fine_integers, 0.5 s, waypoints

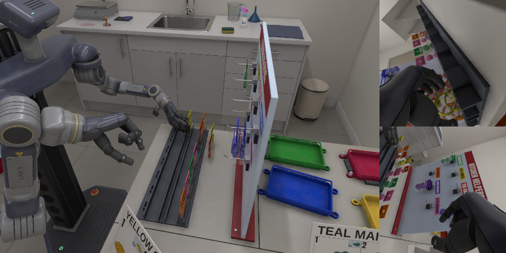R 497 -319 383, 60 0 -80, 30 93 23, 16, tips 15 25 125, 15 68 126, 7 44 74, -10 41 66, -21 39 60. L 513 243 55, 93 0 -38, 0 100 0, 63, tips 15 -8 124, 21 -86 125, 4 -86 125, -13 -87 122, -28 -88 109. Base. Camera 705 -726 788, -15 78 -60, 98 18 0
49687,-31858,38292,4793,24537,1584,1614,1501,2467,12493,1546,6803,12573,667,4359,7421,-986,4053,6613,-2132,3903,5984,51307,24306,5472,52,19571,10,6284,1511,-822,12439,2095,-8615,12547,384,-8597,12527,-1282,-8680,12177,-2773,-8847,10948,0,0,0

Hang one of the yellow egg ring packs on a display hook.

49618,-31925,38250,4780,24519,1599,1656,1498,2430,12494,1528,6806,12575,664,4361,7432,-989,4052,6615,-2111,3912,5854,51344,24110,5472,115,19535,77,6094,1504,-1059,12439,2096,-8356,12547,382,-8339,12526,-1283,-8422,12177,-2776,-8698,10958,2,3,-1
